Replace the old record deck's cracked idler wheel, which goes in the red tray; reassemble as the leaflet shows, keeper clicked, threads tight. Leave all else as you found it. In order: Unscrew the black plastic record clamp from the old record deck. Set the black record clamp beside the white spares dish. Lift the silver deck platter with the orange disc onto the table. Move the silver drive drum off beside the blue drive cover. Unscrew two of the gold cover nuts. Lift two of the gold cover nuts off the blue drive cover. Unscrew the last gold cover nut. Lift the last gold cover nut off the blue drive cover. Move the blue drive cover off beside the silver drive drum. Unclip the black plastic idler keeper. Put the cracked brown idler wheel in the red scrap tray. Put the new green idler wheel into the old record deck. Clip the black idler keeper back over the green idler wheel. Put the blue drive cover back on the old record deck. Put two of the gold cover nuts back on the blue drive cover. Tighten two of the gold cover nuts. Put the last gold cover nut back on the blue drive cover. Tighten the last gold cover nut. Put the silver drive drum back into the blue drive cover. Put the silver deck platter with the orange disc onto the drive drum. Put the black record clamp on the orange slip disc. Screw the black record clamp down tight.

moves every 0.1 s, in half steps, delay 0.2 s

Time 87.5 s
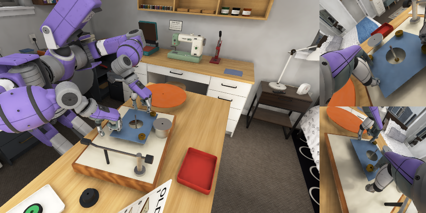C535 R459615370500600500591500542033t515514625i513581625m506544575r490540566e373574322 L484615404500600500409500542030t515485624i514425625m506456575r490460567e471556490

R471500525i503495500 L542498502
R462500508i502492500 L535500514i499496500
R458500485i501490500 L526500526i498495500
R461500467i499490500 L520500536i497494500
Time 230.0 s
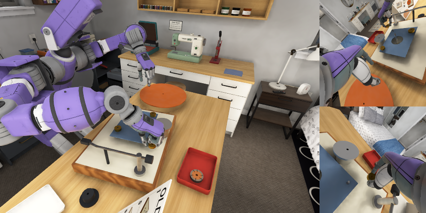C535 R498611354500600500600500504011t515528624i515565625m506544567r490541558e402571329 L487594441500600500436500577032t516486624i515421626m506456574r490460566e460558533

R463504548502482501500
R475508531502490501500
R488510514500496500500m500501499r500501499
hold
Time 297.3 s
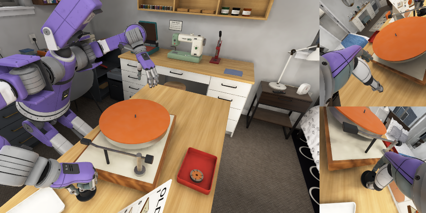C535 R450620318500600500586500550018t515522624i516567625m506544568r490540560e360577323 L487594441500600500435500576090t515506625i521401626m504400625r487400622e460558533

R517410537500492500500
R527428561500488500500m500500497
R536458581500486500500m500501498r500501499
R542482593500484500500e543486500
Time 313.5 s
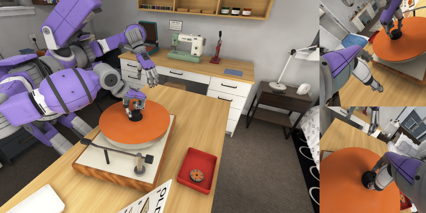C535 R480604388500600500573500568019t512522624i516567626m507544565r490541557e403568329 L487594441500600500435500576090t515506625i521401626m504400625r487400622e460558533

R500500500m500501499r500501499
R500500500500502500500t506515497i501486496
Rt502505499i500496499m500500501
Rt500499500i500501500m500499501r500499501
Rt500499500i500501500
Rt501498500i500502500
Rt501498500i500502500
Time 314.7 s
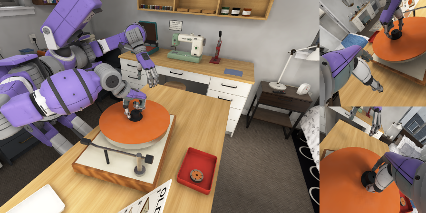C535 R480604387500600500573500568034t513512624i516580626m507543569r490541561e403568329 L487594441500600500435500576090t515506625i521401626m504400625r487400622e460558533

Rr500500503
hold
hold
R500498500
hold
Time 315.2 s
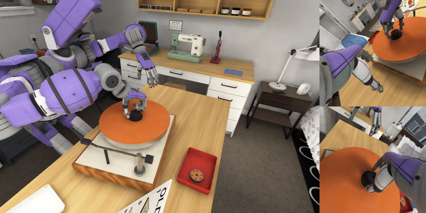C535 R480604387500600500573500568035t515512624i515581626m507544574r490540566e403568329 L487594441500600500435500576090t515506625i521401626m504400625r487400622e460558533

hold
R500496500t500499500
R500476500t500494500i499506500
R498456499t500488500i499512500
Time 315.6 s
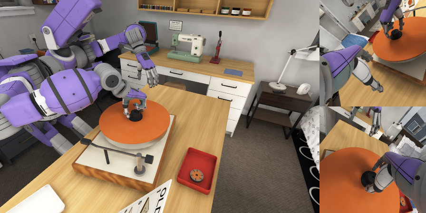C535 R480604387500600500573500568035t515512624i515581626m507544574r490540566e403568329 L487594441500600500435500576090t515506625i521401626m504400625r487400622e460558533

R489444496t501488500i500511499
R476444490
R458454481t500497500
R441464474i500501500e448486483
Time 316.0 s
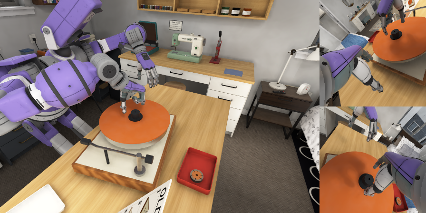C535 R478593386500600500573500568053t515500624i515593625m507544574r490540566e402565329 L487594441500600500435500576090t515506625i521401626m504400625r487400622e460558533

R429466467
R418464463
R416464462
R422466464
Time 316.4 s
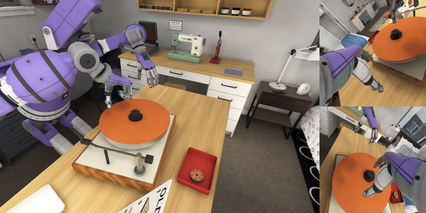C535 R463585380500600500573500568055t515499624i515594625m507544574r490540566e388564325 L487594441500600500435500576090t515506625i521401626m504400625r487400622e460558533

R432470470
R451480478
R473490487
hold
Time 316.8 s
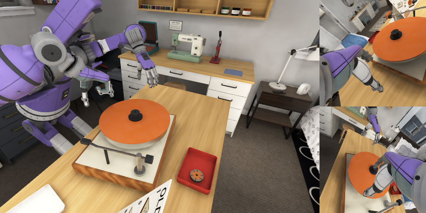C535 R449579373500600500573499568055t515499624i515594625m507544574r490540566e376566323 L487594441500600500435500576090t515506625i521401626m504400625r487400622e460558533

R500498500
hold
hold
hold
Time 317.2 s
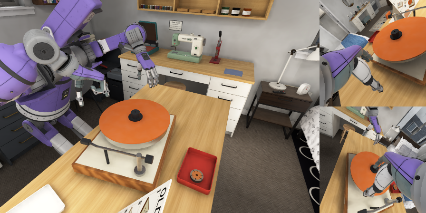C535 R448579373500600500573500568055t515499624i515594625m507544574r490540566e375566323 L487594441500600500435500576090t515506625i521401626m504400625r487400622e460558533

hold
hold
hold
hold
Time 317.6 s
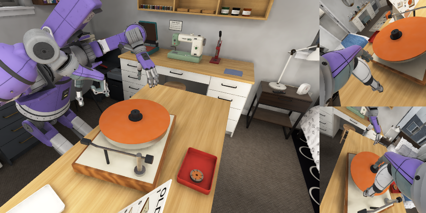C535 R448579373500600500573500568055t515499624i515594625m507544574r490540566e375566323 L487594441500600500435500576090t515506625i521401626m504400625r487400622e460558533

hold
hold
hold
hold
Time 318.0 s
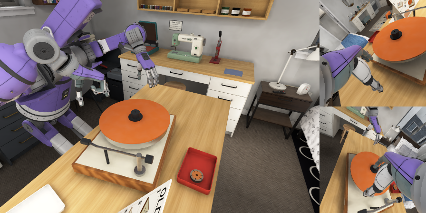C535 R448579373500600500573500568055t515499624i515594625m507544574r490540566e375566323 L487594441500600500435500576090t515506625i521401626m504400625r487400622e460558533

done
